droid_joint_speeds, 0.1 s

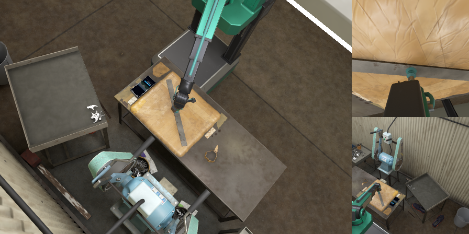R joints -26 57 96 96 0 -57 38, 558 246 2, 0 0 -100, -21 -98 0, 40. Torso joints 538. Camera 1281 562 1755, -36 -15 -92, -68 72 15

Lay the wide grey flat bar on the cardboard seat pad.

[0.00, 0.00, 0.000, 0.000, 0.00, 0.00, 0.00, 0.00, 0.000]
